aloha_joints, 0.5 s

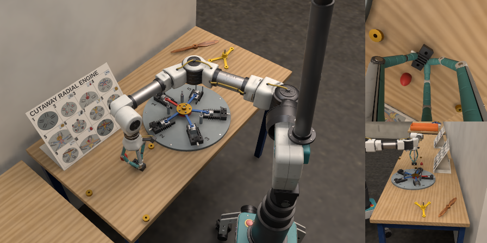R joints 98 23 -93 74 -89 88 159, 626 -26 34, 0 0 -100, 31 95 0, 16, tips 0 -27 199, 3 7 198, -6 6 198. Torso joints 251. Base. Camera 273 819 1346, 12 -64 -76, -99 -17 -1
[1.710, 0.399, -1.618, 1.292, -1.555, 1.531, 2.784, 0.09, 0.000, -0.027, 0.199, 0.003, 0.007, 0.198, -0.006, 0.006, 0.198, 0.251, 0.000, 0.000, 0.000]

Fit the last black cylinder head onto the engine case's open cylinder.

[1.766, 0.425, -1.591, 1.320, -1.519, 1.593, 2.786, 0.01, 0.000, -0.012, 0.195, -0.008, -0.005, 0.191, 0.004, -0.006, 0.192, 0.251, 0.000, 0.000, 0.000]
